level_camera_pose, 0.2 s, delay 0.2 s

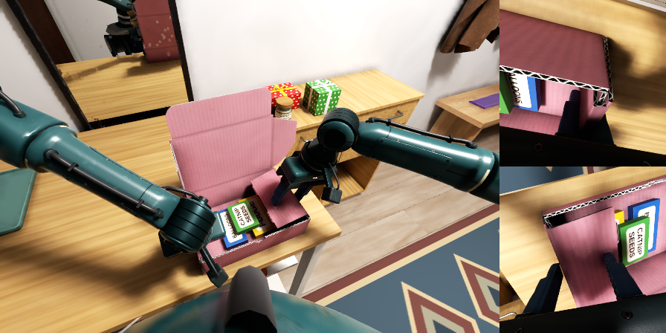R 87 436 333, -31 95 2, -88 -28 -38, 54. L -120 483 253, -16 92 37, -92 0 -39, 9. Base. Head 0 45. Camera 1313, 0 71 71, 100 0 0
R522609333469595502412472462054 L470621313484592537408500461009 B500500500 E500500

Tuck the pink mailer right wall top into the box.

R520611332485598509409490461052 L470621314485592537408500461005
